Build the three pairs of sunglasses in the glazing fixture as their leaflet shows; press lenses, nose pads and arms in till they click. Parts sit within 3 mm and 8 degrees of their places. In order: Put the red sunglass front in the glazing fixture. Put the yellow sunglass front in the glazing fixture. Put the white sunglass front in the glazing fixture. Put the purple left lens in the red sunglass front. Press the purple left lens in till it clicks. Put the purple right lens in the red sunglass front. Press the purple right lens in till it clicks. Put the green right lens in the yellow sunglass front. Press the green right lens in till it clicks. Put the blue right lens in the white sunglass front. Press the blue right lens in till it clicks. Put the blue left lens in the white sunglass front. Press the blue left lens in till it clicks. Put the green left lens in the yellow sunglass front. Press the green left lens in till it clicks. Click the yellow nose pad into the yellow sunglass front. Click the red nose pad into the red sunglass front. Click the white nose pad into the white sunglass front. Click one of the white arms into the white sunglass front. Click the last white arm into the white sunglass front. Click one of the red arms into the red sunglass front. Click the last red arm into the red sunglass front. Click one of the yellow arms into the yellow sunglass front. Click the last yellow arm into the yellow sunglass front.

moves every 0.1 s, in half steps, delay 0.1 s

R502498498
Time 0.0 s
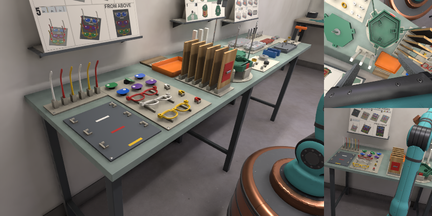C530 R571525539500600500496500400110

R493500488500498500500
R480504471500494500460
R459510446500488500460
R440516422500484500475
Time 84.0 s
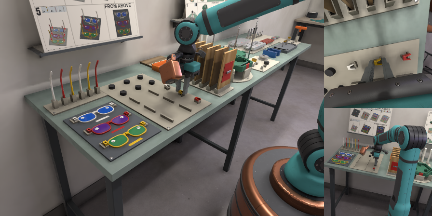C530 R524598450500600500575500434019

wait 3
R496478492
R489462479
R467456448
R449468417500502500500
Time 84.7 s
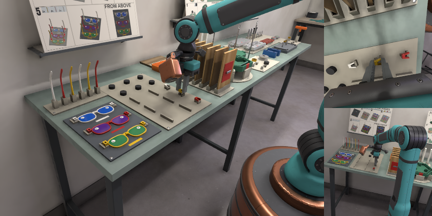C530 R523595449500600500575500434019

R430484392
R425496381498502500500
R423500377
R421500377498502502500
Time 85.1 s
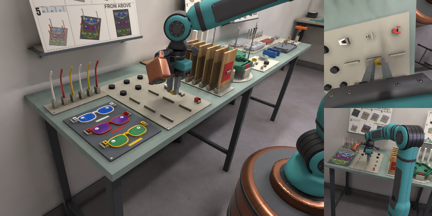C530 R512591432501600501575500433019

R421500375
R421500375
R421502377498502500500
R423502377
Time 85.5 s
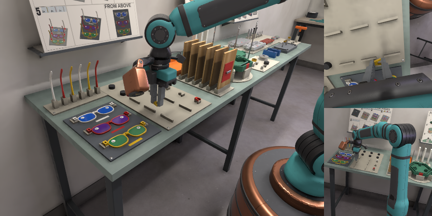C530 R498592410500600501574500433019

R425504381
R428506388500502502500
R443512411
R460518438
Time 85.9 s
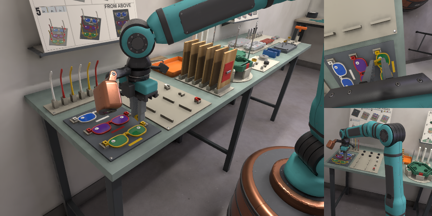C530 R484592389501600501573500432019

R480514469
hold
R500498498498500500500
hold
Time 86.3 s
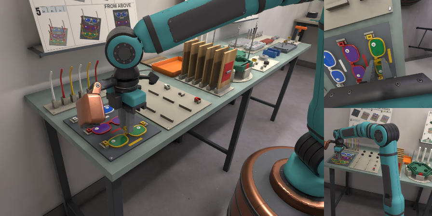C530 R479595381500600501573500432019

hold
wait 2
R502498502
R502498504
hold
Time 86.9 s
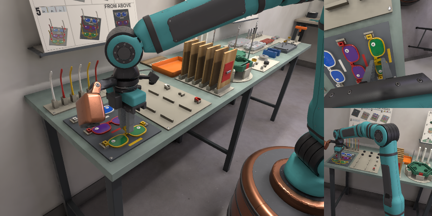C530 R479595381500600500573500432019

hold
hold
R502504500
R502510500
R502514500
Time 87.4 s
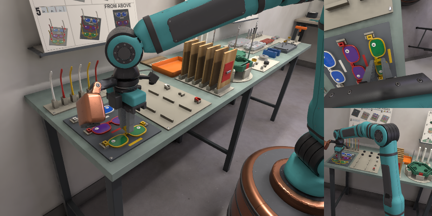C530 R479596381500600500573500432019

R502512500
R502510500
R502508502
R502510502
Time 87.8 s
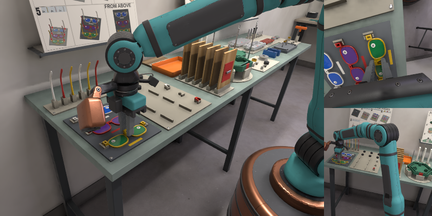C530 R479598381500600500573500432019

R502510502
R502514500
R502516500
R502518500
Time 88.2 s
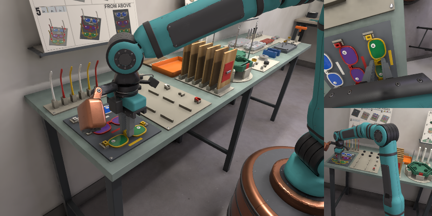C530 R479599381500600500573500432019

R502516502
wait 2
R502506502
R502498502500500500510
R502496502500500500508
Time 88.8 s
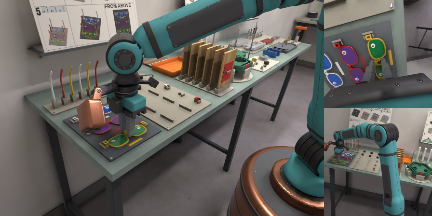C530 R479599381500600500573500432020

hold
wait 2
R502498500
hold
hold
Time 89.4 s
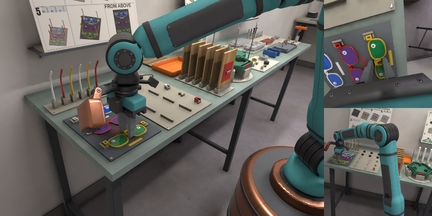C530 R479599381500600500573500432027

R508478506
R517460515500500500506
R544454541
R570464566
R593478588
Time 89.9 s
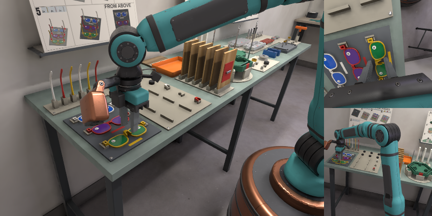C530 R481594383500600500573500432033

R601488596
R605496598
R605498598
R605498598
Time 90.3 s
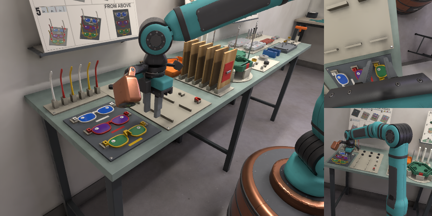C530 R498592399500600500573500432033

R605496598
R607496598
R607496598
R603498596
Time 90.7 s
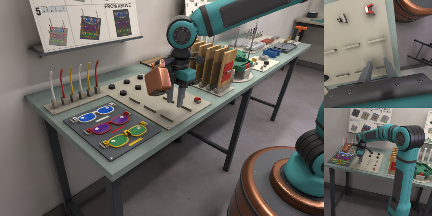C530 R517592417500600499573500432033

R597498592
R580498575
R561498556
R534498530
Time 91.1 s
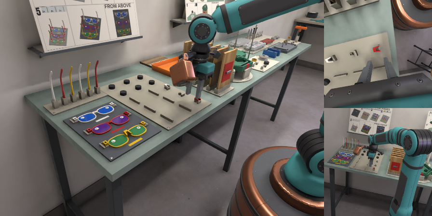C530 R534592433500600499573500432033

hold
R504498502
hold
hold
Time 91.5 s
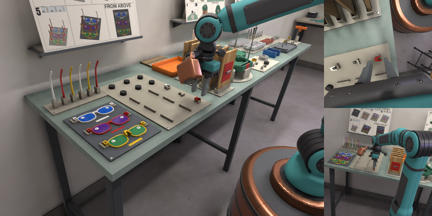C530 R538592437500600500573500432033

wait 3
R502498498
hold
hold
R502516498500498502500
R502532498
R502536498
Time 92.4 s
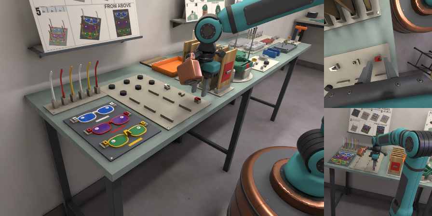C530 R538593436500600500573500432033

R500522500
R500510500
hold
hold
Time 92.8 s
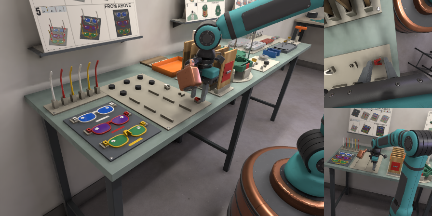C530 R538598436500600500574500432033

R502498498500500500477
hold
hold
hold
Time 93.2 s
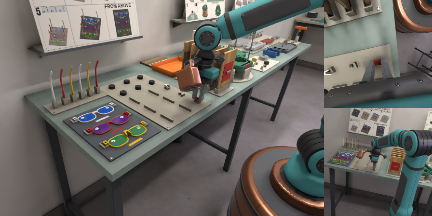C530 R538598436500600500574500432019

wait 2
R494478496
R481462487
R446456467
R411468449
R384486433
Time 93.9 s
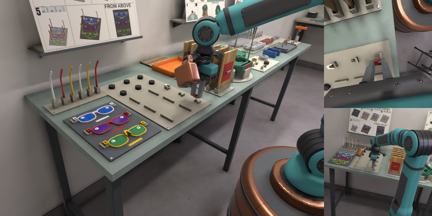C530 R535593434500600500573500432019

R374496427
R372500425
R372500425
R372500427
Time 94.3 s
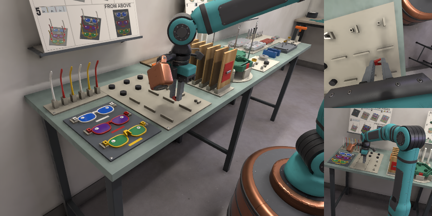C530 R513592422500600500573500432019

R372500427
R372500427
R372500427500502502500
R374502427
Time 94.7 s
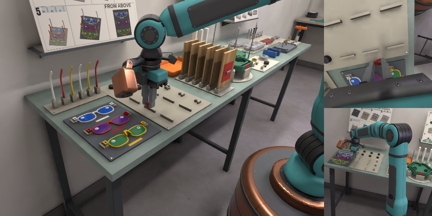C530 R490592409500600500573500432019

R380504431
R405512444
R434516460
R465514480
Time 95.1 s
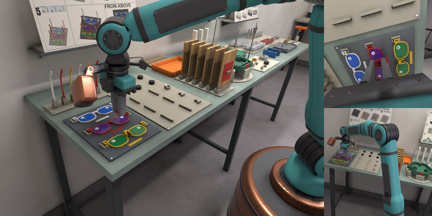C530 R469593397500600501573500431019

hold
hold
hold
hold
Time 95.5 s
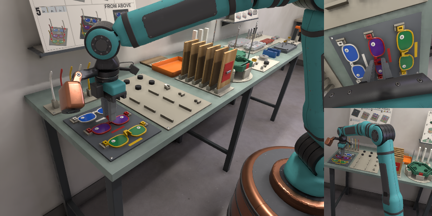C530 R464595394500600500573500432019

hold
R502498502
hold
R502496502
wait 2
R502504502
R502512502
R502514502
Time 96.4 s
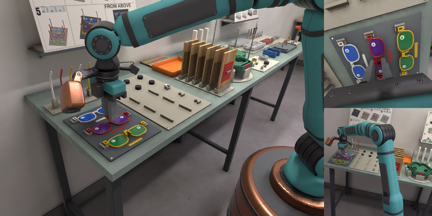C530 R464596394500600500573501432019

R502512500
R502508500
R502508500
R500510500
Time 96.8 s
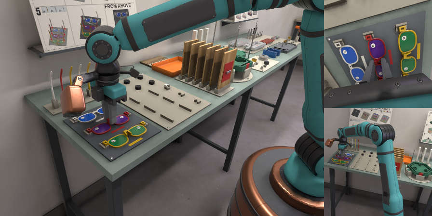C530 R464598394500600500573500432019

R500510500
R500514500
R500516500
hold
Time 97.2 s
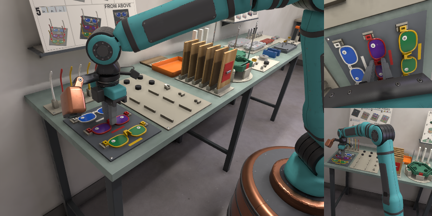C530 R464599394499600500573501431019

R502516502
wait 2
R502506500
R502498500500500498510
R502496500500500498508
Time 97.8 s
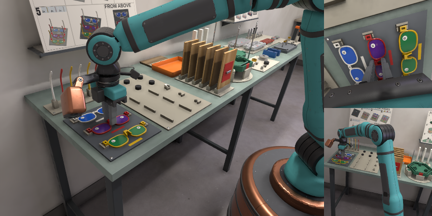C530 R464599394499600500573501432019

hold
hold
hold
hold
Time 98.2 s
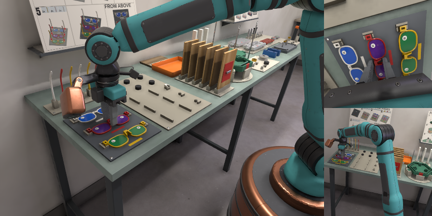C530 R464599394500600500573500431027

R506478508
R513462519500500502506
R533454550
R555464581
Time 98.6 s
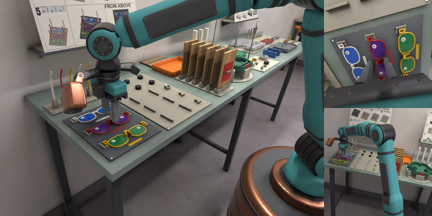C530 R465595396500600500573500432033

R572480608
R579490617
R581496619
R581498621
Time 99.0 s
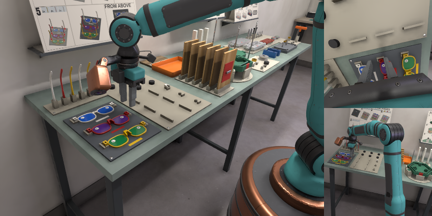C530 R477592414499600500573500432033

R581496621
R581496621
R581498621
R581498619
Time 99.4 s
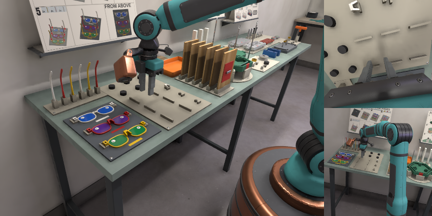C530 R492592436499600500573500432033

R579498617
R574496610
R563498592
R546498569
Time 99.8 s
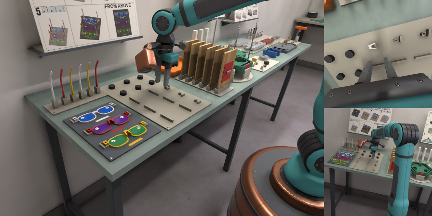C530 R505592456499600499573500432033

R528500540
hold
hold
R500496498
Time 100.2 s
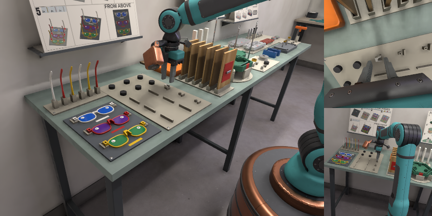C530 R510592463499600500573500432033

hold
hold
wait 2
R500498496
hold
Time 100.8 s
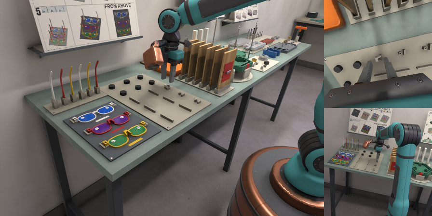C530 R510592463500600500573500432033

hold
hold
R502514498500498500500
R504530498
R504536498
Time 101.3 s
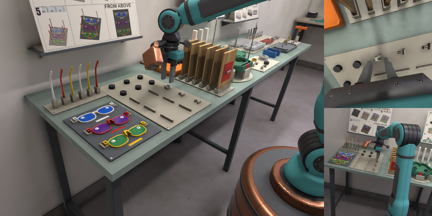C530 R510592463500600500573500432033

R502524498
R502510498
hold
hold
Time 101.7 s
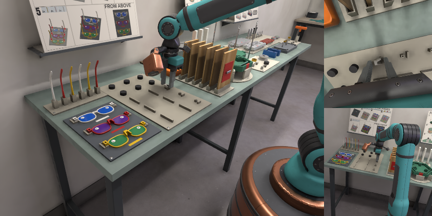C530 R510598463500600500573500432033

R500498498500500500477
hold
hold
R502498500
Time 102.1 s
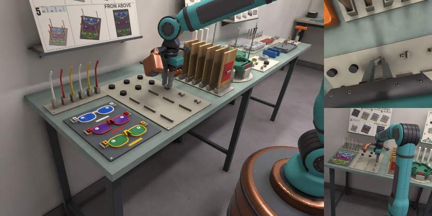C530 R510598463500600500573500432019

hold
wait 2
R496480494
R485462483
R458456458
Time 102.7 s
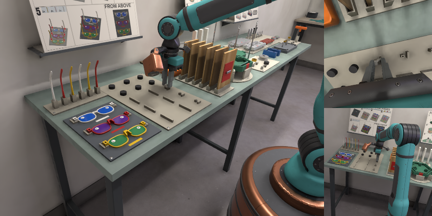C530 R510597463500600500573500432019

R430468432
R407484412
R397494406
R395498402
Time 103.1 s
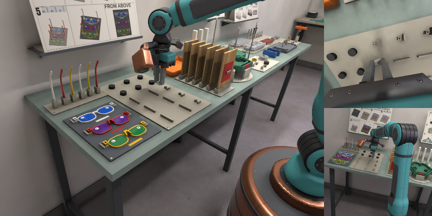C530 R499591453500600500573500432019

R395500402
R395500402
R395500402
R395500402
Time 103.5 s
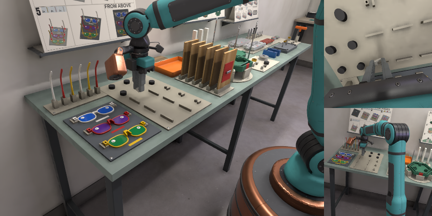C530 R480592436500600501573500432019

R395500402
R397500404
R403504410
R424510430
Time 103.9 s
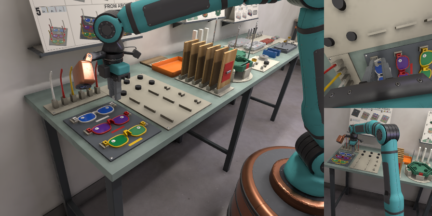C530 R461592419500600500573500432019

R447518451
R473514474
hold
R498498498500502500500
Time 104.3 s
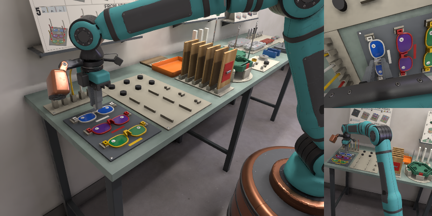C530 R450595408500600500573500432019

R502496500
hold
R502500502
R502504502
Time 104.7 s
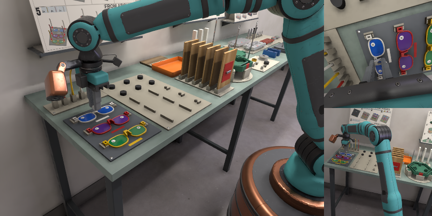C530 R450595408500600500573500432019

R500512502
R500514500
R500512500
R502508500
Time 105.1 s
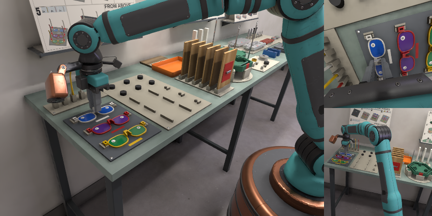C530 R449597408500600500573500432019

R502508500
R502508500
R502510500
R502514500
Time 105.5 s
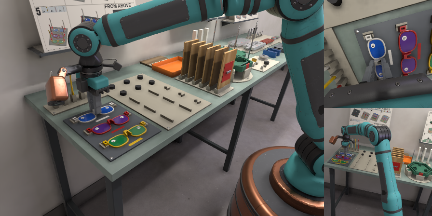C530 R449599408500600500573500432019

R502516500
hold
hold
R502506500
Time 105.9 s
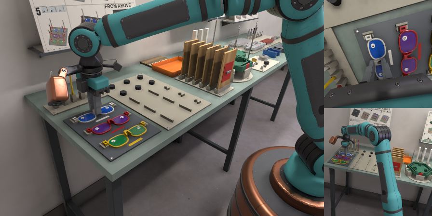C530 R449599408500600500573500432019

R502498500500500500510
R502496500500500500508
hold
hold
hold
